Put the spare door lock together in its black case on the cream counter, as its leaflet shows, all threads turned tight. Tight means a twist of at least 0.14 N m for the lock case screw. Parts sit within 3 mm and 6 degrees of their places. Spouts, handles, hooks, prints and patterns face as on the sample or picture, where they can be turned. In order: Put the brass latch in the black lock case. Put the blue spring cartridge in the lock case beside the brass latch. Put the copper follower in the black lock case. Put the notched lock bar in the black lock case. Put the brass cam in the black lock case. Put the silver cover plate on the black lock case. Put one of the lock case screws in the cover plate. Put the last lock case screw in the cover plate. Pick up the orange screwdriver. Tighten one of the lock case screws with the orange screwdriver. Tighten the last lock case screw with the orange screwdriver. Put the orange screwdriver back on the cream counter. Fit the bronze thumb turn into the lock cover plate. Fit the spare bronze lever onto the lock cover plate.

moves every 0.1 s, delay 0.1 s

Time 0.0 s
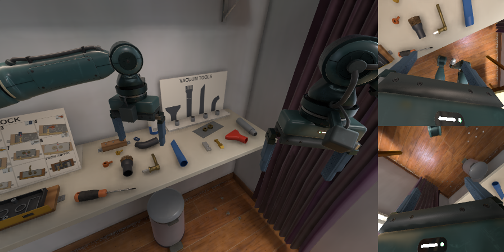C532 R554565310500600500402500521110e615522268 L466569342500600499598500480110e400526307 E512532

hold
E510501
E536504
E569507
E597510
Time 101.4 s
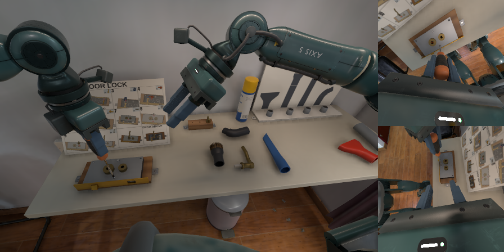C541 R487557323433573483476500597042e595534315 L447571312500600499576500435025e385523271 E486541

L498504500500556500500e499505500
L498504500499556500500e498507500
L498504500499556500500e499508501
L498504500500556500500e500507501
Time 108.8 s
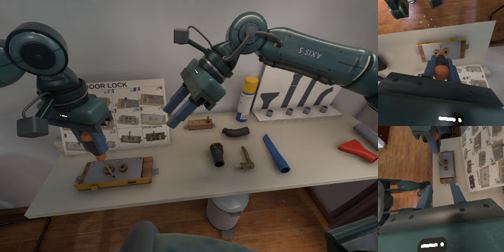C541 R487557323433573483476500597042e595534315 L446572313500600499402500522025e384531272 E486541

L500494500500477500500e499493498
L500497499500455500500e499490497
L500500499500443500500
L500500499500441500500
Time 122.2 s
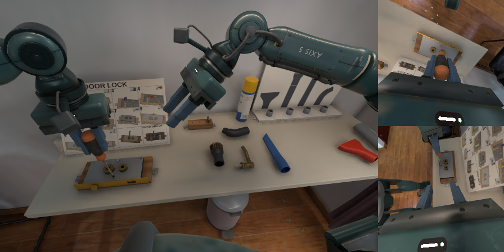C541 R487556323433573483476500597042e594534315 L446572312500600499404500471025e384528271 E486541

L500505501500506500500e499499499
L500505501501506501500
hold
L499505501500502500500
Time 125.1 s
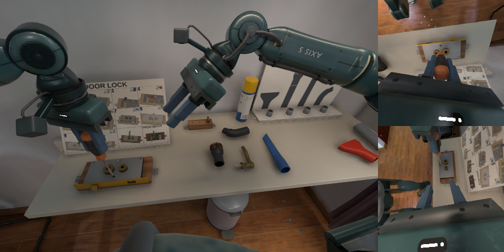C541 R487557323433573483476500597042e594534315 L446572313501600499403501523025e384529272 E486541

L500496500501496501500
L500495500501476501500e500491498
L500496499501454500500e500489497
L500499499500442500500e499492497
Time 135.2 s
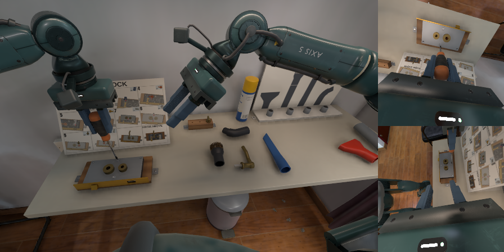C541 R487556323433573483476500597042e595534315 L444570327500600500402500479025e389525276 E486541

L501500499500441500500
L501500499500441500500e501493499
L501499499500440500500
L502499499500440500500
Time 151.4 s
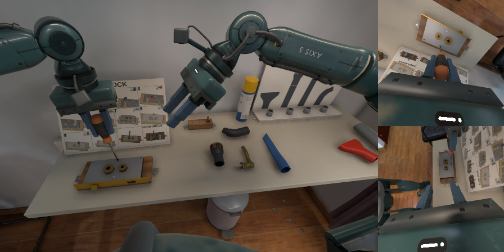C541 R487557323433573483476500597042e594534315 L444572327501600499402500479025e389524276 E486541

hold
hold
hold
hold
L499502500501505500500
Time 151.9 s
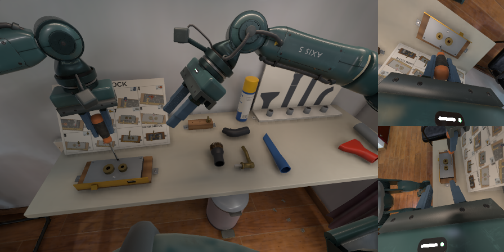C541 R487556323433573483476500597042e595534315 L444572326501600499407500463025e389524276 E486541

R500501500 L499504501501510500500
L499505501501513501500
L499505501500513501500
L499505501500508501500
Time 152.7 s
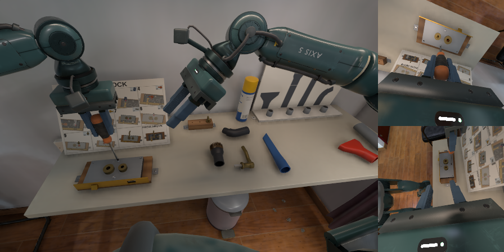C541 R487557323433573483476500597042e594534315 L444572327500600499402500479025e389525276 E486541

R492499498 L500481499501490498500e498489495
R484498494 L501483497502478495500e495490492
R472500492 L502495496501470493500e491498490
R463501491 L502499496500468491500e490502490
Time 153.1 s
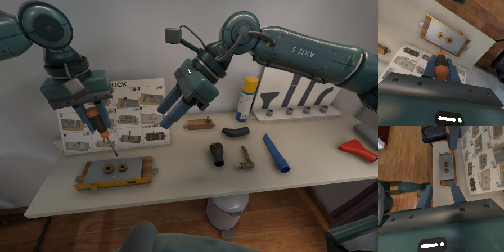C541 R481556321433573483476500597042e589533318 L445566326506600502411506455025e387522273 E486541

R460500489 L503498495498467491500e490502490
R462500489 L503498495498467491500e491501490
R470500492 L504499495497467491500e491502490
R480499495 L503499496496467490500e491501489
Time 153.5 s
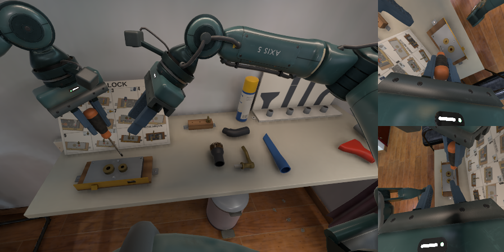C541 R467557318434573483475500597042e578531323 L446566324516599504438514423025e384523270 E486541

R490499498 L503499495495467490500
L503498495494467490500
R500500500 L503498495493468490500
L503499496492468489500
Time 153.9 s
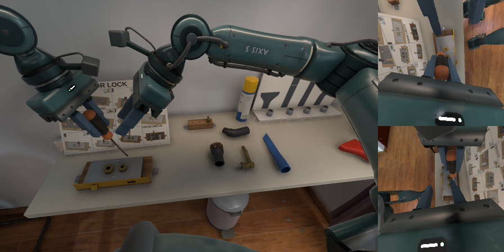C541 R463556317433573483476500597042e573530324 L447565322527596507483512402025e380524265 E486541

L503499495492469489500
L503499495491469489500e492499487
L503498495489469489500e493499488
L503498495488469488500e493501488
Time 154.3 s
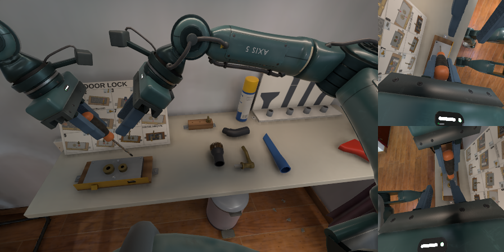C541 R463556317433573483476500597042e573530324 L448565320538592510528499404025e377525261 E486541

L503498495488470488500
L503498495487470488500
L503499495486471488500
L503499495485471488500
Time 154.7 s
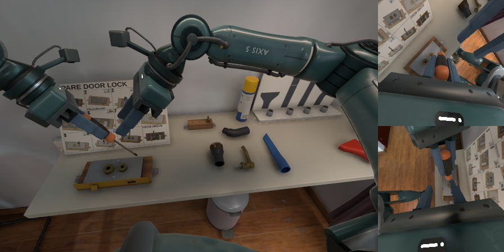C541 R463556317433573483476500597042e573530324 L450564318549587513564475427025e374526256 E486541

L502498496485472488500
L502498495484472487500e495501488
L503499495483474487500e494501487
L503498495482474486500e495502488
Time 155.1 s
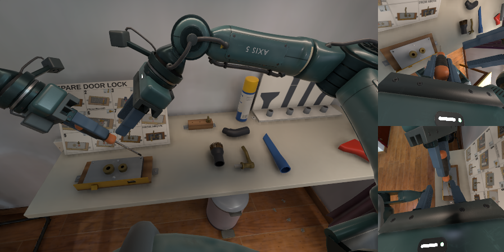C541 R463556317433573483476500597042e573530324 L451563316558580515579450466025e372527251 E486541

L503498495482475487500
L502498496483477488500
L501498497487482490500
L501499497490488493500
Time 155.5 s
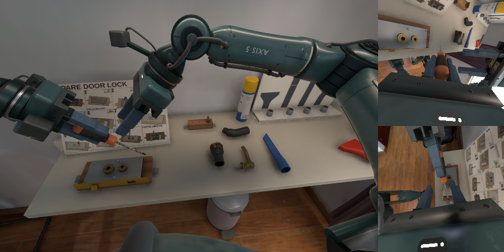C541 R463556317433573483476500597042e573530324 L452563315566573518573432508025e370528246 E486541

L501499498495494496500
hold
L500500500500500500500
hold
R499502500
R494508499
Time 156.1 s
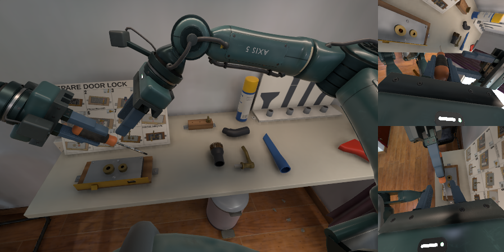C541 R463556317433573483476500597042e573530324 L452563314568571518569430518025e369529244 E486541

R488515498
R482521496
R481523496
R483520497
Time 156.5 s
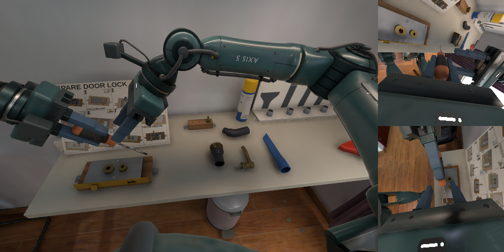C541 R459562316433573483476500597042e569532325 L452563314568571518569430518025e369529244 E486541

R488514498
R494507498
R498502499
hold
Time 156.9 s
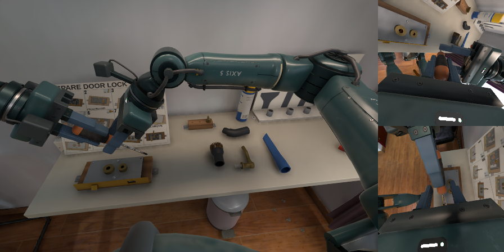C541 R453568315433573483476500597042e564534326 L452562314568571518569430518025e369529244 E486541

R500499500500499500460
R500500500500499500460
R500500500500500500460
R500500500500500500467
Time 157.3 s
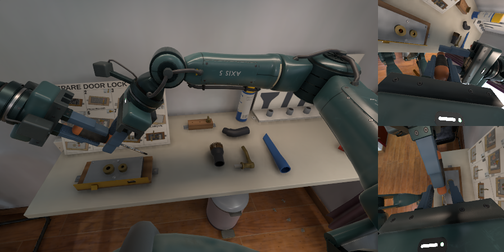C541 R453568315433573483475500597033e564535326 L452562314568571518569430518025e369529244 E486541

hold
R500500500500500500500
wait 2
L500500500500499500523
hold
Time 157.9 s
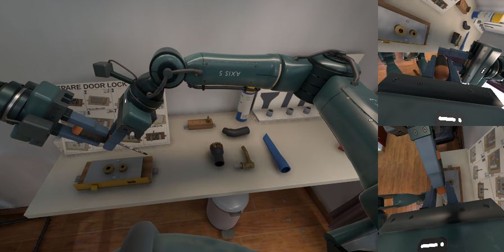C541 R453568315433573483475500597022e564534326 L452562314568571518569430518025e369529244 E486541

L500500501500500500500
L500500500
hold
hold
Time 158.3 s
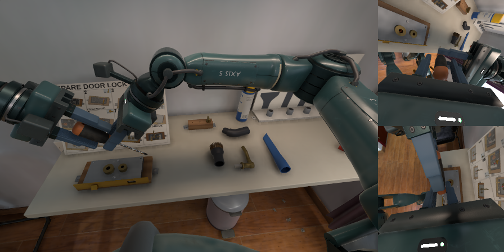C541 R453568315434573483475500597022e564535326 L452562314568571518569430518048e369529244 E486541

L496496499
L490490497
L482481495
L475474493
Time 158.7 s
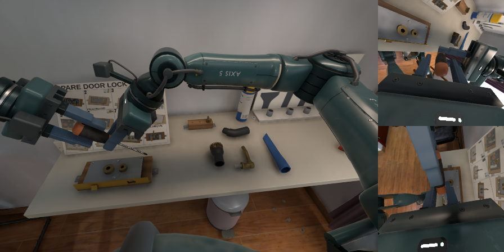C541 R453568315433573483475500597022e564535326 L449560313568571518569430518048e368529243 E486541

L474473493
L479478495
L487487497
L495494499
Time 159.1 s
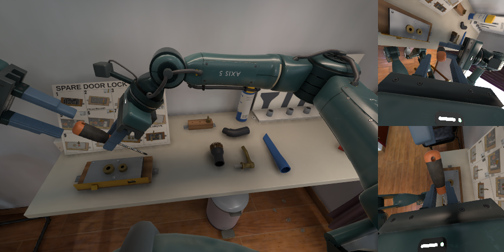C541 R453568315433573483475500597022e564535326 L440550311568571518569430518048e367528237 E486541

hold
hold
L500501500
hold
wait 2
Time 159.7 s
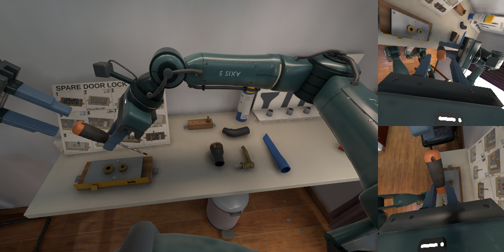C541 R453568315433573483475500597022e564535326 L439549310568571518569430518048e367528236 E486541

L500501500
hold
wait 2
R509502500500502496500
R520505500500503492500
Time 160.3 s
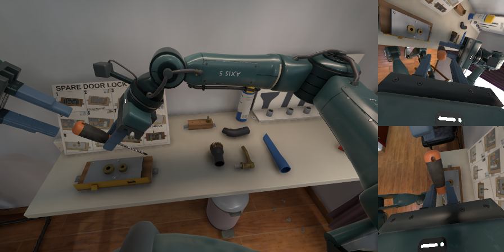C541 R453568315433573483475500597022e564535326 L439549310568571518569430518048e367528236 E486541

R533510500499505487500
R542514500499506483500
R548516500500507481500
R549516500500508481500e520485493
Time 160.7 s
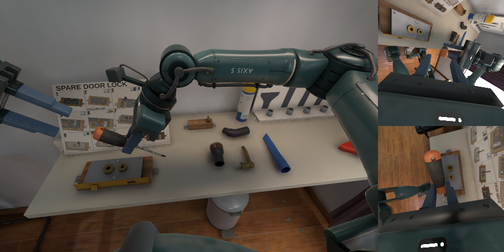C541 R465572315446583486482505598022e570531325 L439549310568571518569430518048e367528236 E486541

R550518501501509480500e518484492
R549519501501509480500 Le500497498
R546523501502509481500
R543527501502509481500
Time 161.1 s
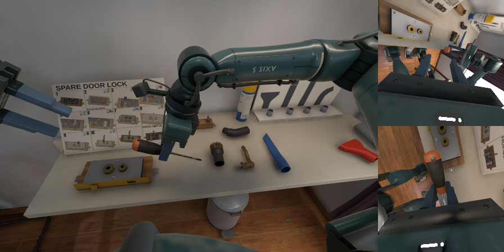C541 R486579315469595492496507600022e578525322 L439549310568571518569430518048e367528236 E486541

R536534501503509481500
R527538501503508482500
R515539500503506488500
R506536500502503494500
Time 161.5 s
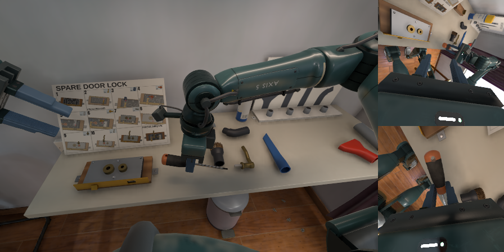C541 R501593315494600498510502599022e578525322 L439549310568571518569430518048e367527236 E486541

R501529500
R500522500
R500511500
R500504500
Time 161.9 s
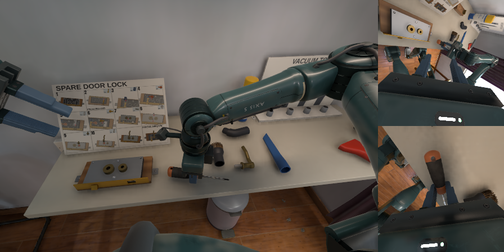C541 R503606315500600500513500599022e574531324 L439549310568571518569430518048e367527236 E486541

hold
hold
R500503500
R500507500
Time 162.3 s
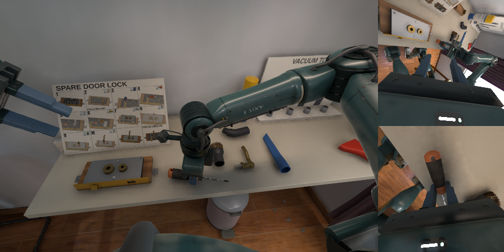C541 R503607315500600500513500599022e574531324 L439549310568571518569430518048e367527236 E486541

R500509499
R500508499
R500505500
hold
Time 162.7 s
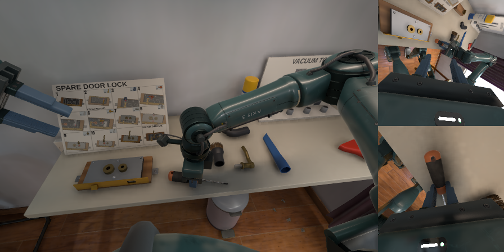C541 R503610315500600500513500599022e574533324 L439549310568571518569430518048e367527236 E486541

hold
R500501500500500500524
hold
R500501500
hold
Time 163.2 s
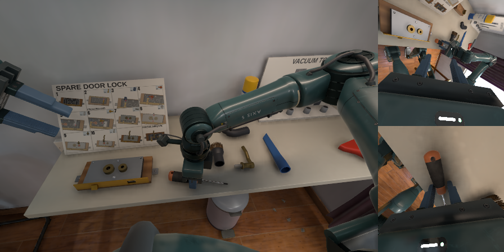C541 R503610315500600500513500599035e574533324 L439549310568571518569430518048e367527236 E486541

hold
hold
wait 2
R500490499e500491499
R500478499500499500500
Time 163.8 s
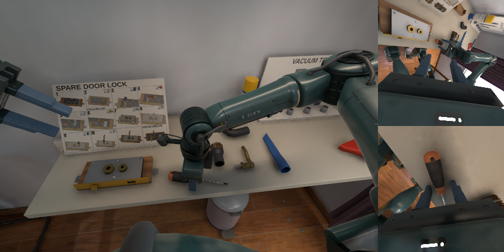C541 R503610315500600500513500599046e574533324 L439549310568571518569430518048e367527236 E486541

R500465503500492500500
R502460508500482500500
R505460520500473500500
R509465532500466499472
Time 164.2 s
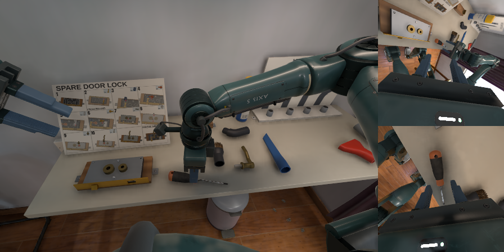C541 R503598317500600500501500600046e576527323 L439549310568571518569430518048e367527236 E486541

R511475542500464499500
R512484547500463500500
R513491550500463500500
R514496551500462500500e501503500
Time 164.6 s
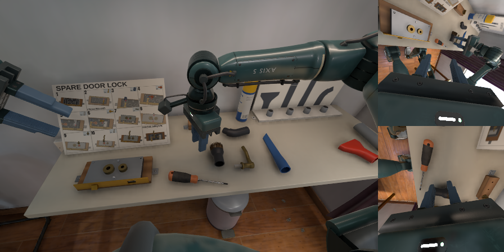C541 R508586335500600500447500585020e581525321 L439549310568571518569430518048e367527236 E486541

R513499551501463500500
R513500552501462500500
R513503551501462499500
R513505550501463500500
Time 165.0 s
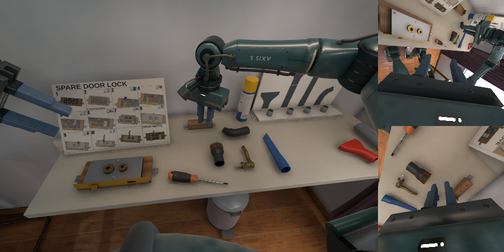C541 R514585356500600499411500546018e579527322 L439549310568571518569430518048e367527236 E486541

R512510548501463500500
R511515544501465500500
R506519528501475500500
R503519514501485500500
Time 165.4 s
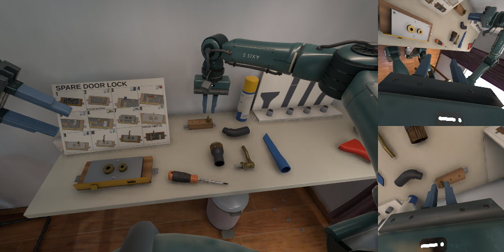C541 R518589374500600499400500503018e574531324 L439549310568571518569430518048e367527236 E486541

R501513504501493499500
hold
R499500500500500500500
hold
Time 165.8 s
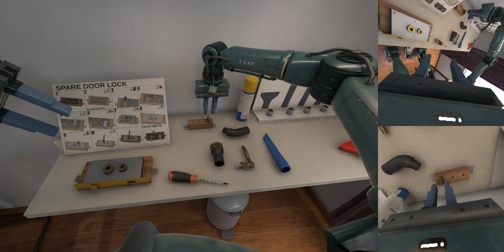C541 R519594377500600500401500489018e572534325 L439549310568571518569430518048e367527236 E486541

hold
R500507499
R500513500
R501516500
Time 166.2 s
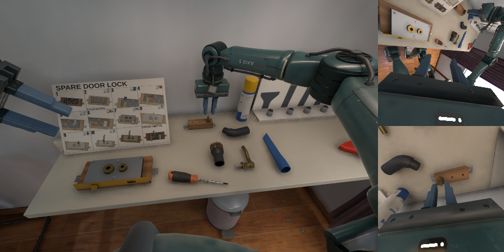C541 R519595377500600500401500489018e572534325 L439549310568571518569430518048e367527236 E486541

R500514501
R500513500
R500511500
R500506500
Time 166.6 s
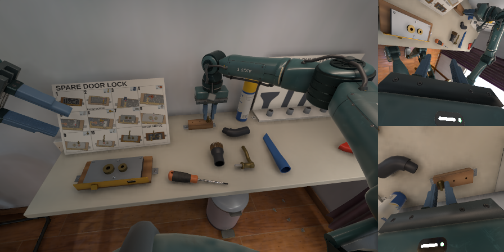C541 R519601377500600500401500489018e572537325 L439549310568571518569430518048e367527236 E486541

R500502500
hold
R500500500500501500482
hold
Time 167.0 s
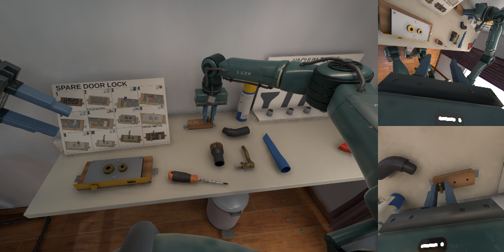C541 R519602377500600500401500490018e572538325 L439549310568571518569430518048e367527236 E486541

R500500500500500500500
hold
hold
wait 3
R500490500 L499498496499500503500
